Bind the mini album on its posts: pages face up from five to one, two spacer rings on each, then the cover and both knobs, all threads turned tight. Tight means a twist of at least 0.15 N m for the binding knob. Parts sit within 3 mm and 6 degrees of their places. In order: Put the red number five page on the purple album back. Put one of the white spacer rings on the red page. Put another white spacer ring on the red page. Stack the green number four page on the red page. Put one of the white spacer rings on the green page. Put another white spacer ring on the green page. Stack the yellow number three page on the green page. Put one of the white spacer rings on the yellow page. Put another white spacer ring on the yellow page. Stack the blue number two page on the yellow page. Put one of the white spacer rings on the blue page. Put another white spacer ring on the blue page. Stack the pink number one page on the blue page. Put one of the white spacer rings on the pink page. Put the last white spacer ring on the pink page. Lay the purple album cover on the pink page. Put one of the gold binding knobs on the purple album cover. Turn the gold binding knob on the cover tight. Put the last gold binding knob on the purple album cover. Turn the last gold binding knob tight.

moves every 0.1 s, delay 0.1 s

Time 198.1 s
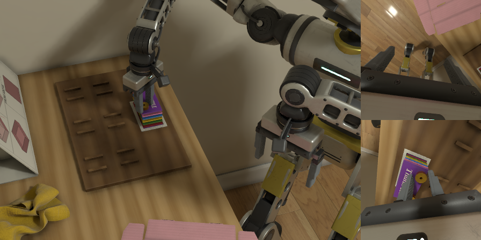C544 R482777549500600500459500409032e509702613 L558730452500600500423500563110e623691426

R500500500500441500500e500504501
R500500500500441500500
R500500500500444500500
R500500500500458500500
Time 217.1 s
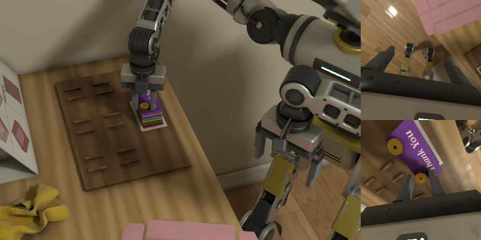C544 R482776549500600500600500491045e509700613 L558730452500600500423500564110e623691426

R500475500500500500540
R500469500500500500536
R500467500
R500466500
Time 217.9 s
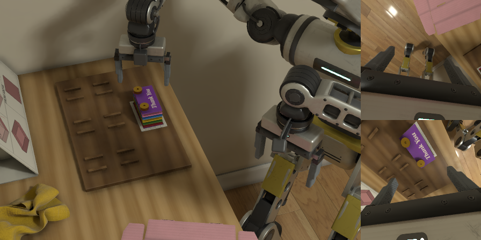C544 R482751549500600500600500491110e513696615 L558730452500600500423500564110e623691426

R500490500e499502500
R500497500
hold
hold
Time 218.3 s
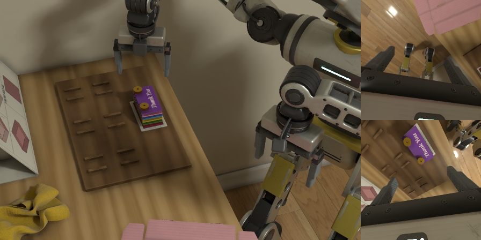C544 R482747549500600500600500491110e512697614 L558730452500600500423500564110e623691426

hold
R500500500
hold
hold
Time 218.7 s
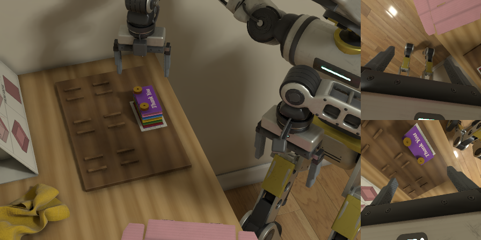C544 R482747549500600500600500491110e512697614 L558730452500600500423500564110e623691426

hold
hold
hold
hold
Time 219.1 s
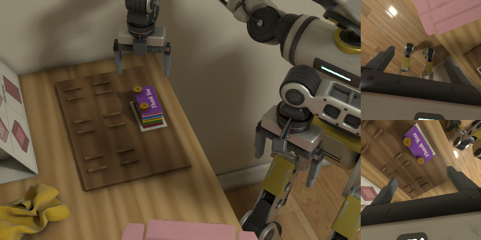C544 R482747549500600500600500491110e512697614 L558730452500600500423500563110e623691426

done
